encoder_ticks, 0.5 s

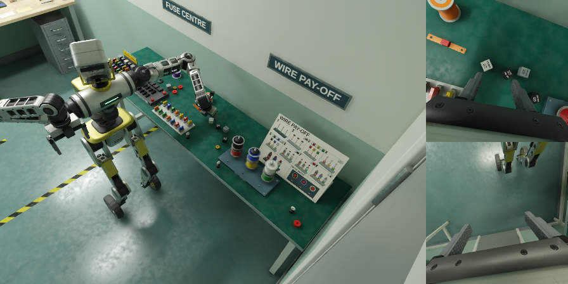R joints -4 128 40 111 -42 102 -138, 298 -274 436, 0 0 -100, 0 100 0, 110. L joints 57 85 -70 114 -118 93 125, 341 485 116, -3 42 -91, 100 9 0, 60. Torso joints 426. Base. Camera 1168 -408 1315, -43 48 -77, 71 71 4
2000,3503,2507,3308,1576,3208,476,110,2694,3019,1255,3343,704,3110,3471,60,426,0,0,2048

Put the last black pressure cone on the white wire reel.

2003,3501,2507,3310,1577,3209,477,110,2694,3021,1255,3347,704,3109,3472,60,426,-85,0,2048
